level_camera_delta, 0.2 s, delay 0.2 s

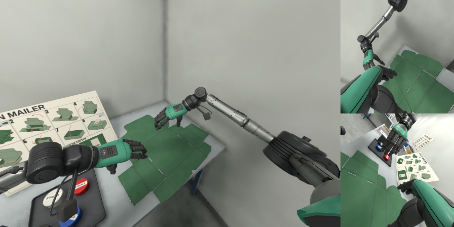R 0 393 425, -28 95 14, -90 -21 -38, 96, tips 15 -12 123, 21 106 124, 4 106 125, -13 107 122, -28 104 102. L -138 390 224, 6 95 31, -87 20 -45, 96, tips 15 12 123, 21 -106 124, 4 -106 125, -13 -107 122, -28 -104 102. Base. Head -14 30. Camera 528, 1 59 81, 100 -2 0

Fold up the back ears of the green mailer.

R499499499500500500500t500500500 L499500499500500500500 B523472484
